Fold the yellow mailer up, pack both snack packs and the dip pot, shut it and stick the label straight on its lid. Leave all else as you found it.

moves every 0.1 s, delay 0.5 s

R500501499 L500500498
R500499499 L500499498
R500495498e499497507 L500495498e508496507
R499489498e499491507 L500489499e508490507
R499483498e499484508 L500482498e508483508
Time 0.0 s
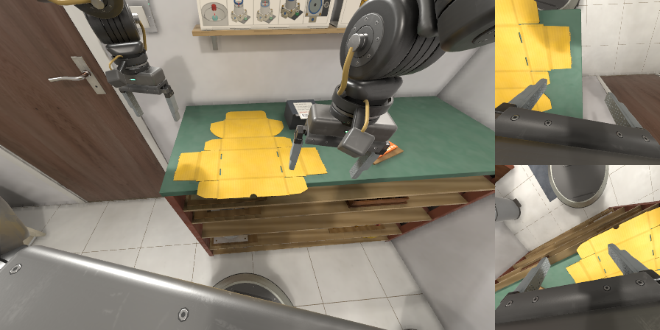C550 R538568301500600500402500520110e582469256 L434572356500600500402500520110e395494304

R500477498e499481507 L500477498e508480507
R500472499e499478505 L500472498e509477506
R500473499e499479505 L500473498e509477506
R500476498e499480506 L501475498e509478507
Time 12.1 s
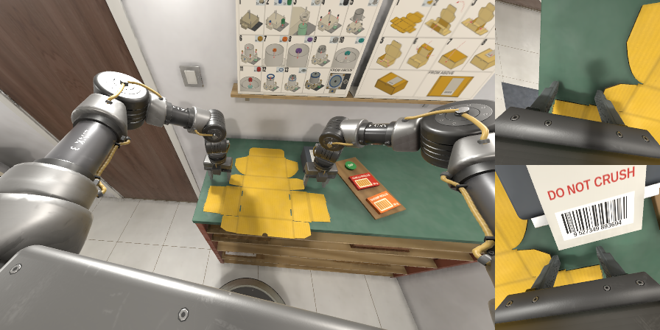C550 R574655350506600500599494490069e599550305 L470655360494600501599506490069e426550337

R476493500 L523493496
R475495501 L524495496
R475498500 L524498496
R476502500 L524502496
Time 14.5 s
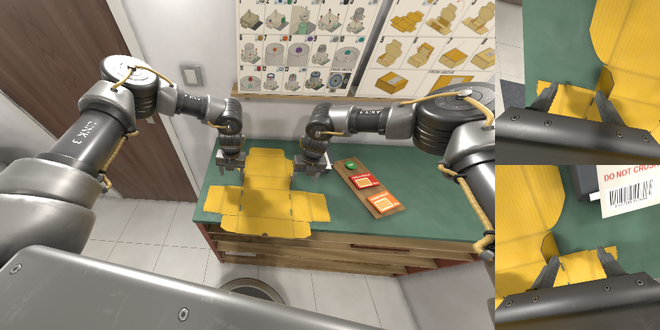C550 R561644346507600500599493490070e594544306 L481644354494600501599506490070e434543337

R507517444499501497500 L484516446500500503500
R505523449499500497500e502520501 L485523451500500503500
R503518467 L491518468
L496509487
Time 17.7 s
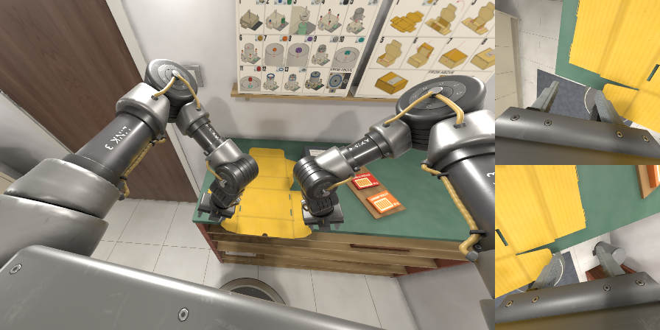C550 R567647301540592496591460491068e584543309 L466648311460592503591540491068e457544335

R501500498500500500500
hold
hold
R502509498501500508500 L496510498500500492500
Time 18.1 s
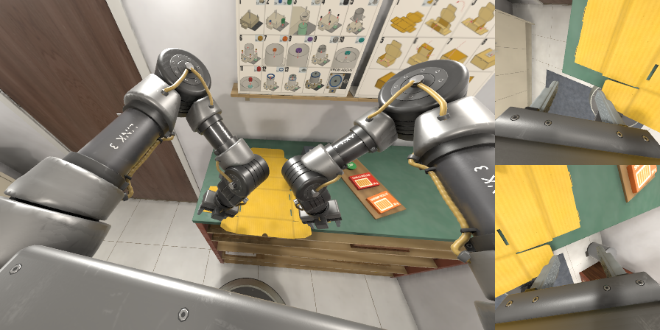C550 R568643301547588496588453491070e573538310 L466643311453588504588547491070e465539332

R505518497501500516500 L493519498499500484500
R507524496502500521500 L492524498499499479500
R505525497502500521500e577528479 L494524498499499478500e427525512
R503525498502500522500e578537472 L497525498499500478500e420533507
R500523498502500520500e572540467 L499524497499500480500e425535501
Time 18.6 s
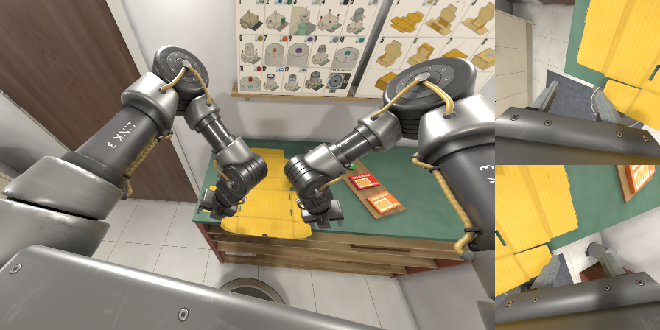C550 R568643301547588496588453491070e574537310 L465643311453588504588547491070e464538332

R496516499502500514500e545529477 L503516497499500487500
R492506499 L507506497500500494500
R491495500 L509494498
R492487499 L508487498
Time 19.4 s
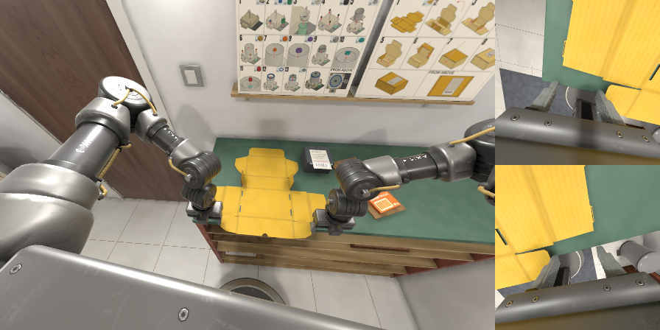C550 R569657300506600499599494490070e615553297 L464657310494600501599506491070e426553337

R481486500 L519487497
R478489500 L521489497
R476493500 L524492497
R475495501 L525495497
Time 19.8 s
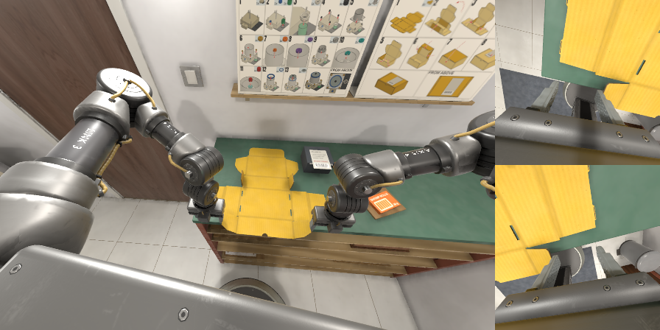C550 R567651301506600500599494490069e613549298 L466651310495600501599505491069e429548337

R475498501 L525499496e523497499
R475502500 L523502496
R476507500 L523507496
R477511500 L523511496
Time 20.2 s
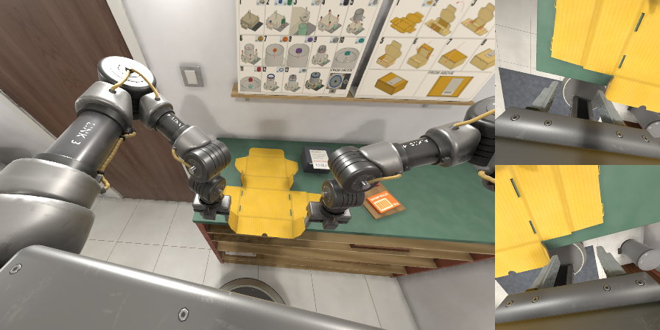C550 R560645301505600500599495490070e608544301 L473645310495600501599505491070e435543337

R479516500e480515507 L521516496
R482520500e484518506 L518520497
R486523500e488518505 L513523498
R491523499e492519503 L509522498
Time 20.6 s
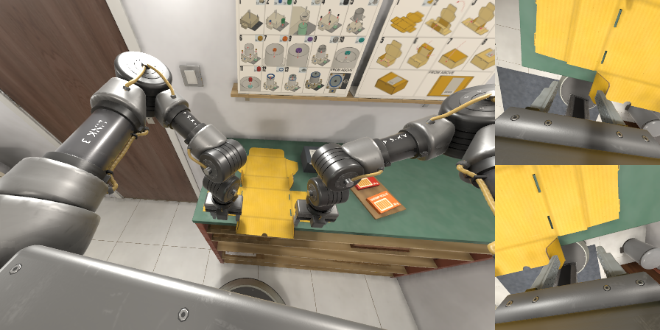C550 R551644302506600499599494490070e598544305 L482644309495600501599505491070e445541336

R495516499e497514502 L504516498
R499505498 L501505498
R505489498 L495490499
R512476498 L488477500
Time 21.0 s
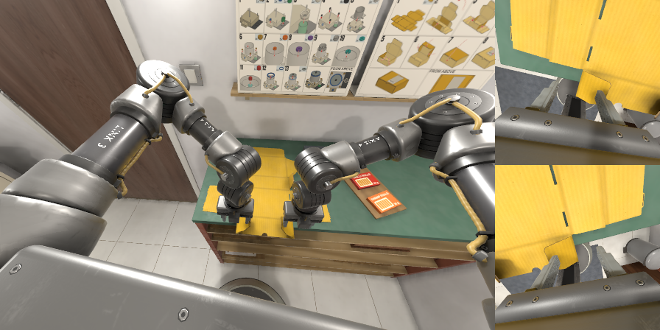C550 R543649303506600499599494490070e589548308 L490649308495600501599505491070e453546336

R523470497 L476470501
R532475497500500500478 L467474502500500501478
R542486503500500498500 L459486510500500502500
R548497513499500497460 L455498521500500503460e448493502
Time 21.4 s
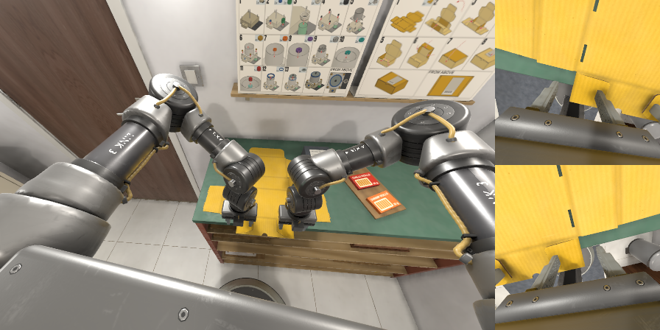C550 R541655303505600500599495490069e587553309 L492655308495600501599505491070e456551336

R549505522499500497467 L455505530500500503460e449498499
R547507527499500497465 L457507535500500503460
R546508530500500497500 L460507537500500503470
R544509531501500496482e514503492 L463509538501500503474
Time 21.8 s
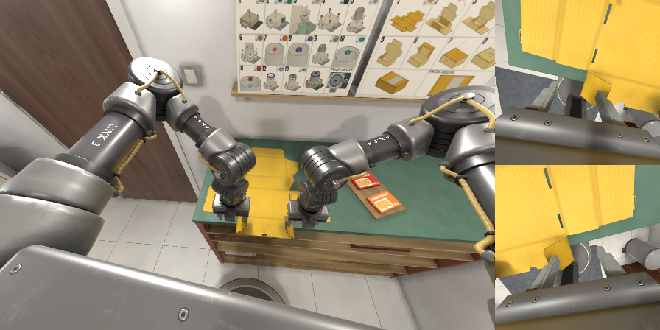C550 R548645303505600500599495490070e596545306 L485645309495600501599505491070e447543337

R540518529500500496500 L466518536501500504500e468519497
R534524526500500496500 L470525531501500504500e478527498
R521520516 L480520519e489521499
L492510508e499509500
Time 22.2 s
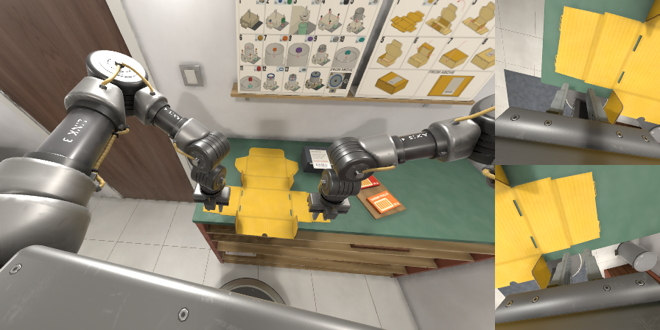C550 R567645310509600498599491490018e610543299 L468645319492600501599508491026e428541336

Le503502501
hold
hold
R498508499501501500500 L502507499
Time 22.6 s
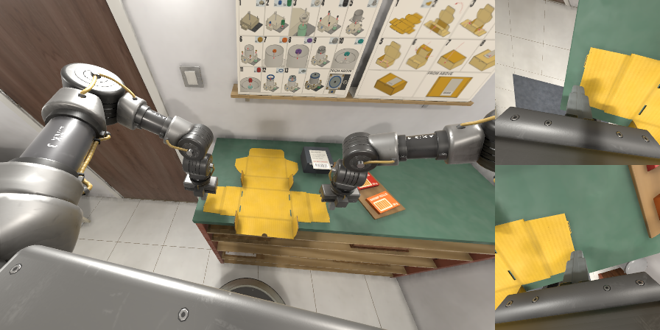C550 R583652322513599498599486491000e615546297 L455652334487599501599513491000e414547335

R496514500e497518503 L504512500
R495512499501500500500e497517503 L506511499
R495505499 L506505498
R495500499 L506500498
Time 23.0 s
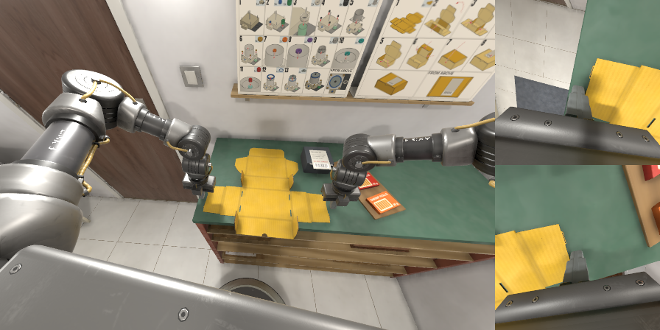C550 R585654323514599498599486490000e615548296 L452655336486599502599514491000e413549335

R494499498500500499500 L505499497500500501500
R494495499499500493500 L504494498500500507500
R495489499499500487500 L504489499501500514500
R494485500499500482500 L506485499502500518500
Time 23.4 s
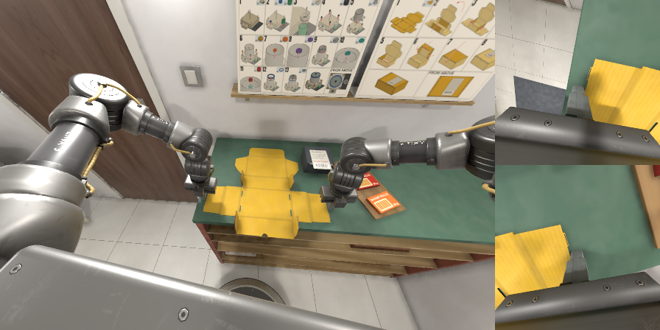C550 R584657323514599499598486490000e615551296 L454657336486599501599514491000e415551335

R493484499498500481500e445490524 L507484498502500518500e563490502
R491485499498500481500e438488522 L508484497502500518500e567488498
R490485499498500482500e435489518 L509485497502500518500e569487494
R489485499499500482500e433492514 L511486497502500518500e570491489
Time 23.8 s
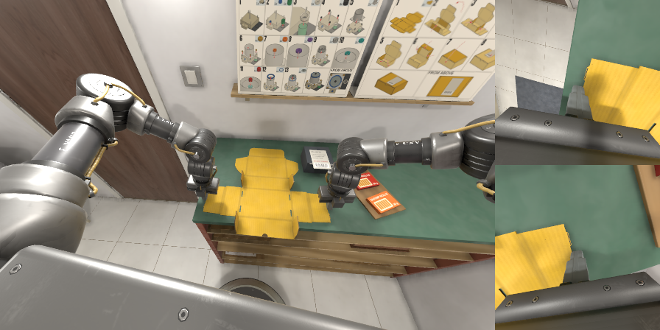C550 R583657324518598499598482490000e613551299 L455657336483598502598518491000e419551336

R489487499499500483500e436495510 L511486498502500517500e563494486
R496488499500500489500e456492504 L504488498502500511500e541492489
R503490499e481488500 L496490499501500504500e514490495
R506493499e496490499 L493493499e500492499
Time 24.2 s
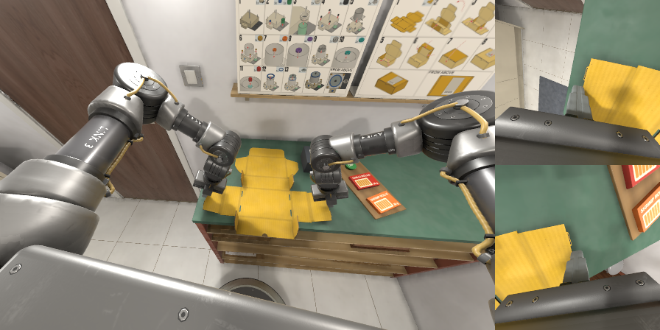C550 R582651324542591496590458491000e593547307 L456650336458591504590542491000e441546337

hold
R501500498500500500500
hold
hold
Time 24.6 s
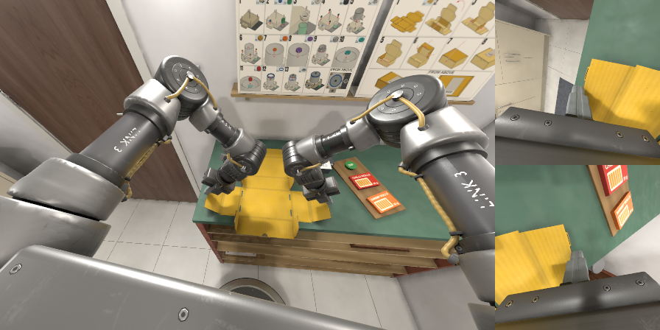C550 R580645324561579494578439492000e571543311 L459645336439579506579561492000e464542333

R500500498
hold
R500499498
hold
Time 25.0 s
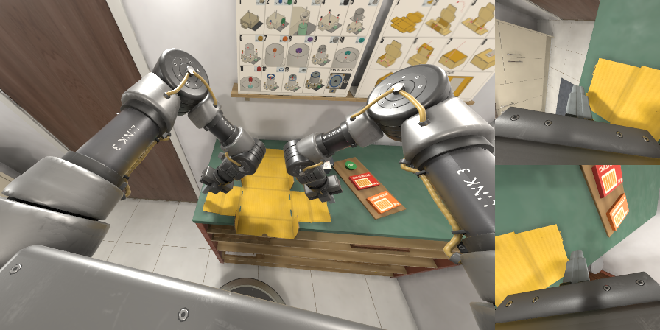C550 R581643324561579495578438492000e570539311 L457643336439579506578562492000e464539333

R500500498
hold
hold
R503506498501500507500 L497506499499500493500
R505511497501500513500 L494512499499500487500
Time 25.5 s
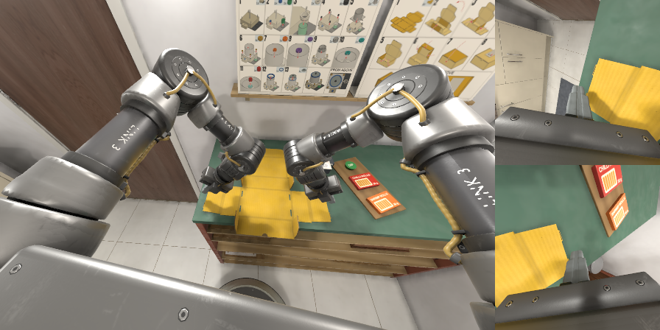C550 R581643324561579495578438492000e570539311 L457643336439579506578561492000e464539333

R506514497501500517500 L493514500499500483500
R505515497501500518500e553506490 L494515499498500482500e445505509
R506515498502500519500e559512486 L494515499498500481500e437512507
R505515498502500519500e559518483 L494516498498500481500e433519504
R504515498501500518500e556522480 L496515499499500482500e437522500
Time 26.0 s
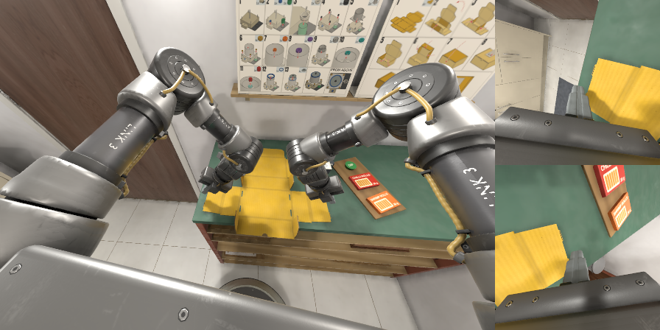C550 R582644324557582495581443491000e572539310 L456645336443582506582557492000e462539333

R502515498501500518500e551526478 L497515499499500482500e438526496
R501516498502501518500e547529477 L499516499499500482500e441529491
R499514499502500517500 L501515498498500483500
R495509499501500511500 L504509498499500489500
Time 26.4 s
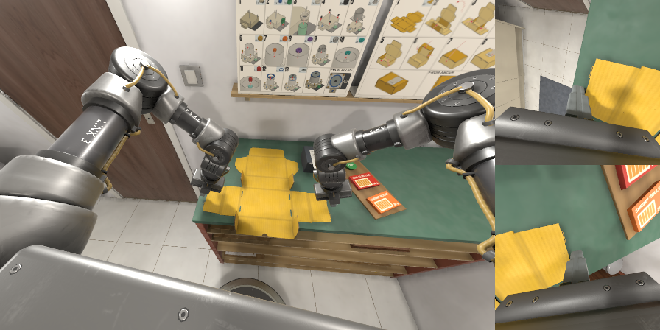C550 R584650323536593497593464491000e593539306 L454650336464593503593536491000e441539337

R492502499 L507502498
R492493499 L507492498
R494485499 L506484498
R493477500 L507477498
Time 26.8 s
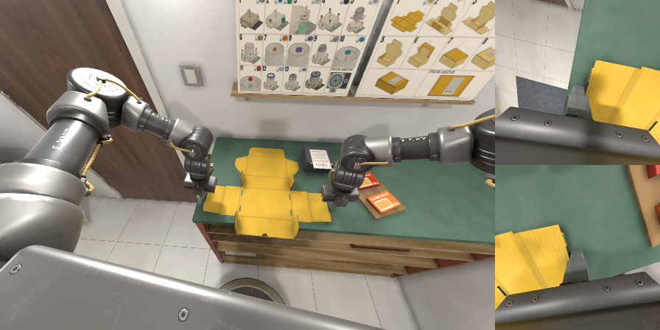C550 R585655323513599499599487490000e614547297 L453656336488599501599512490000e416548335

R491474499 L509474497
R486469499 L513470497
R482467500 L517467497
R476465501 L523465497
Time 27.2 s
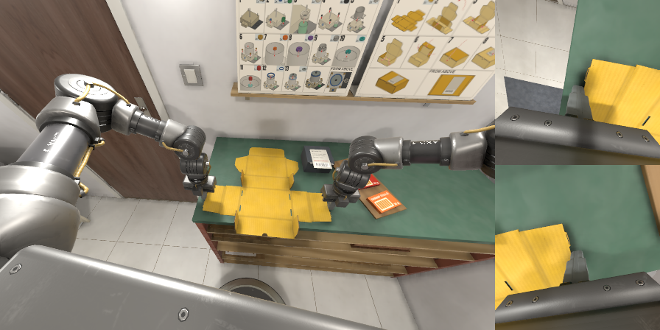C550 R583655323506600499599494490000e619549294 L455655336494600501599506490000e409550334

R471466501 L529466496
R465468502 L535469495e532478504
R460473502 L540473494e538481504
R456480502 L543479494e542485503
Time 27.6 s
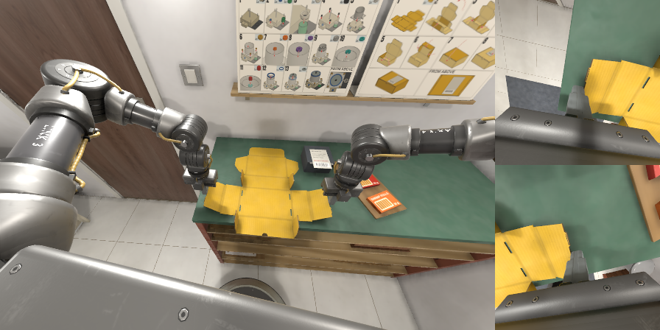C550 R579644324506600499599494490000e618543294 L458644336494600501599506490000e410543334

R457487502 L541487495
R471493501 L528493496
R489498499 L511498498
R509504498 L491504500
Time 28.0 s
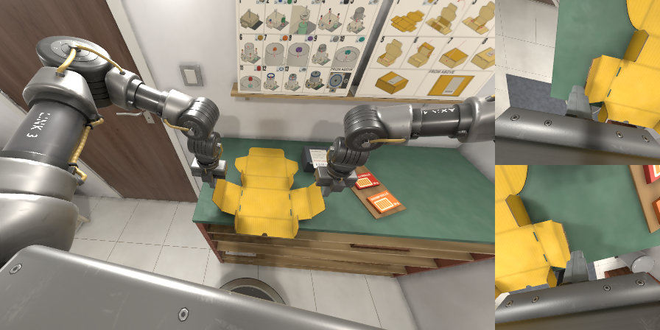C550 R568632325506600499599494490000e612534296 L470632335494600501599506490000e418535334

R522509497 L477509501
R530512496e522507492 L469512501
R531513495 L468513501
R530517496 L469517501
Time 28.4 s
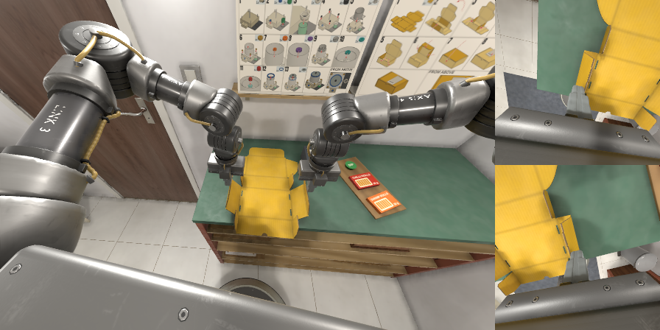C550 R555627326506600499599494490000e601530301 L483627333494600501599506490000e432529335

R529523496 L470523500
R529527496 L471527501
R529524496 L472525499
R528500496 L472508490e477505495
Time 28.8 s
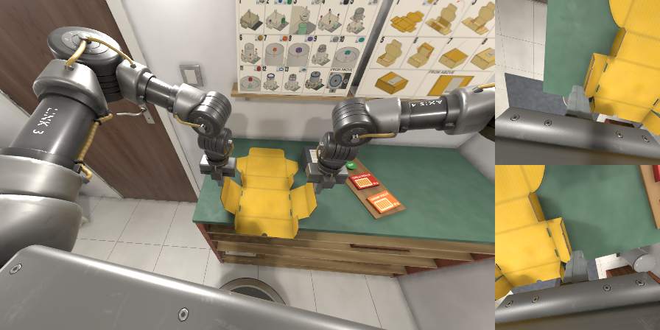C550 R564630325506600499599494490000e606532299 L474630334494600501599506490000e425531334

R525474496501501500510 L478488478501500500510e481490492
R514459496501507501508 L501476471504500501500e507481499
R502461495501513501516 L526478468507500502521e541482507
R491469498500517501500 L544487469507500501500
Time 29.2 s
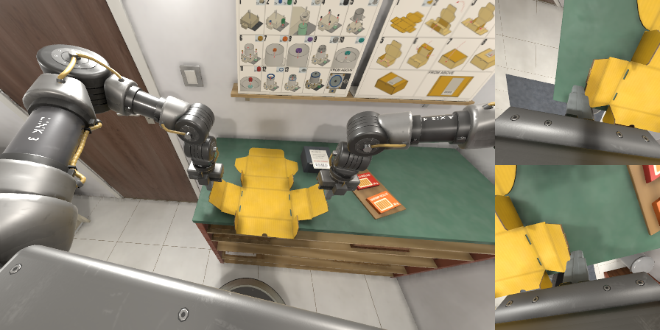C550 R575639324506600499599494490000e615537295 L463639336495600501599505490000e415537334

R484480500500518502522 L549499469504500499521
R475487501500519502500 L549509468502500497500
R466493499500518501520 L545515466502500496512
R460497497500518501500e473501520 L544517464502500495500
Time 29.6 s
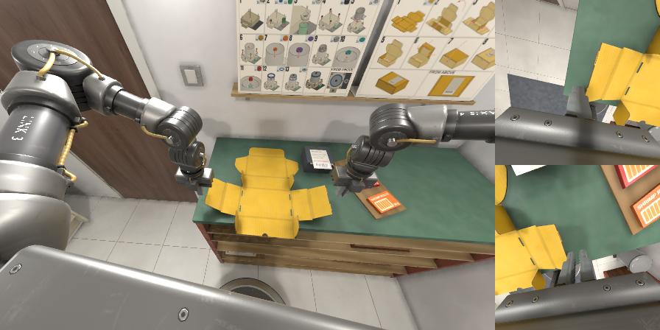C550 R583629323505600500599495484010e623533289 L459635328494600504599506490004e409535332

R459500497501518501516e472503520 L542516466502500495500
R460502498501518502500e472505519 L529511477
R463503499501517502500 L513505489
R474502499500511501500
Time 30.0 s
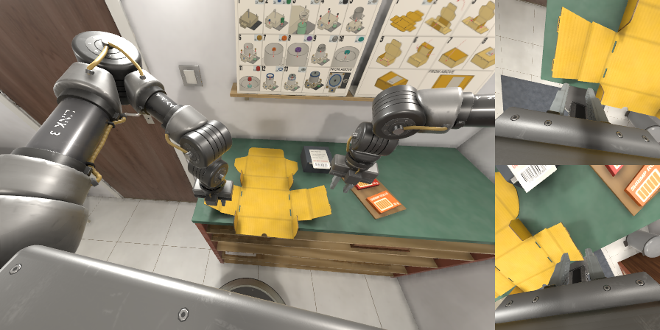C550 R576621323502600499592498461037e620527288 L476634316496599510599505491039e432533335

hold
hold
hold
L502500498501501500500
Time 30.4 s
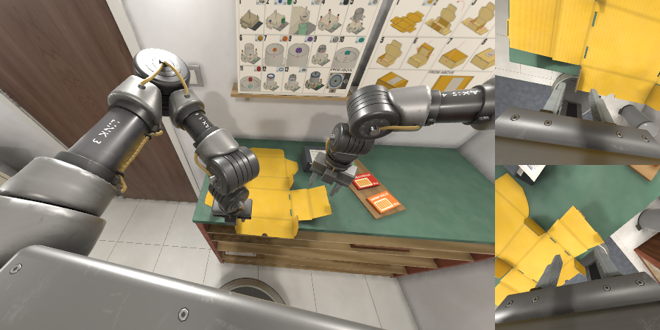C550 R560621324501600500580499440060e611527295 L490639306500599512600501491045e455540335

hold
hold
hold
hold
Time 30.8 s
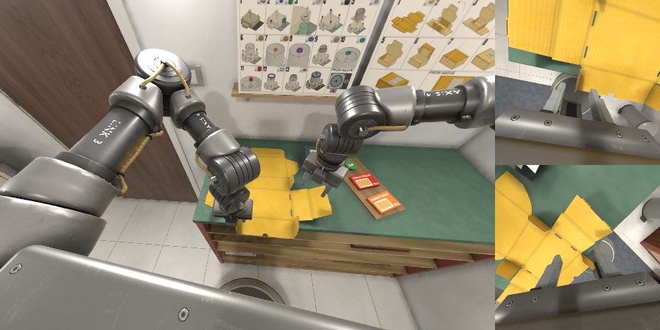C550 R556621323500600499576499435060e607528298 L490639305501599512600500491045e456540335

R499501499
hold
hold
L499501498
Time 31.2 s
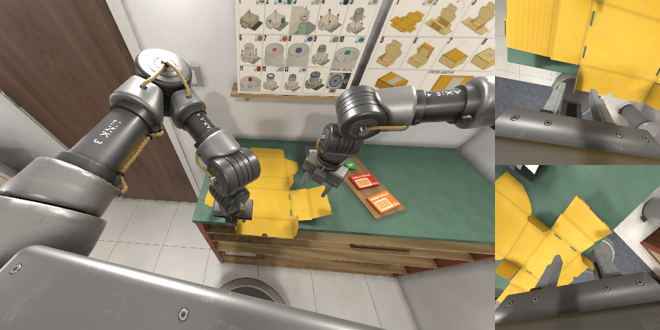C550 R556621324500600499576500435060e607528298 L490639305501599512599500490045e456540334

hold
hold
L500514499504499499500
L500528499508499499500
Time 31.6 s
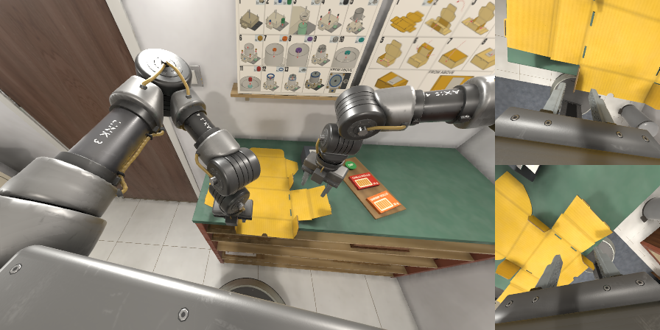C550 R556622324500600500576500435060e606528298 L490639306501599512599500490045e456540334

L500537499510500499500e521536498
L500535499510500499500e523530495
L500523499e514516497
L500510498503500500500e503506500
